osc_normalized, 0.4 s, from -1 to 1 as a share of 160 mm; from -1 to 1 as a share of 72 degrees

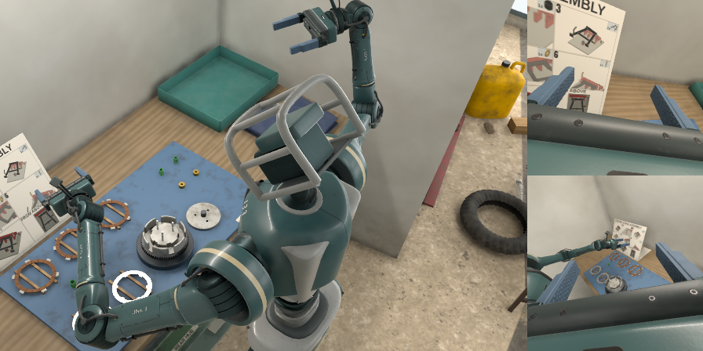R 316 -371 1458, 56 80 -21, 82 -58 -3, 110. L 683 134 1072, 91 -29 -30, -25 -95 16, 110. Base. Camera -285 737 2233, 34 -61 -72, -82 -56 9

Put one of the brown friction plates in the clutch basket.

[0.000, 0.000, 0.000, 0.000, 0.000, 0.000, -1.00, -0.195, 0.069, -0.582, 0.144, 0.195, -0.027, -1.00, 0.000, 0.000, 0.000]
